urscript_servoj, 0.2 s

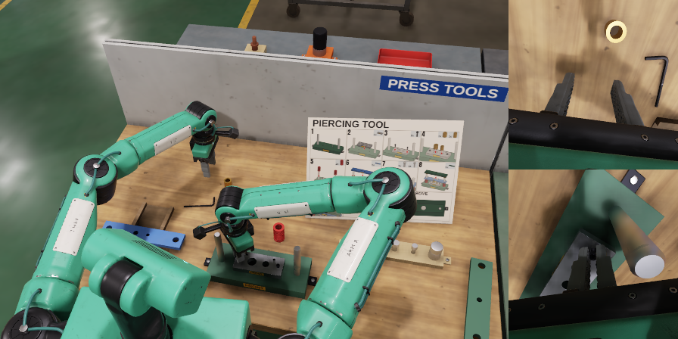R joints 105 28 -109 119 -84 73 -39, 460 -68 66, 0 0 -100, 81 59 0, 9. L joints 95 5 -111 42 -71 81 -62, 785 75 57, -1 0 -100, -99 11 1, 47. Torso joints 592. Base. Camera -319 -281 1231, 68 13 -72, 13 -99 -6
servoj([1.8331, 0.4909, -1.9034, 2.0752, -1.4633, 1.2822, -0.6735]) # right
rq_move(235) # right
servoj([1.6660, 0.0884, -1.9361, 0.7329, -1.2317, 1.4121, -1.0794]) # left
rq_move(146) # left
set_torso([0.592])
set_base([0.000, 0.000, 0.0000])

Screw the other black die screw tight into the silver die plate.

servoj([1.8250, 0.4892, -1.9083, 2.0742, -1.4744, 1.2770, -0.6703]) # right
rq_move(255) # right
set_base([0.000, 0.000, -0.0004])
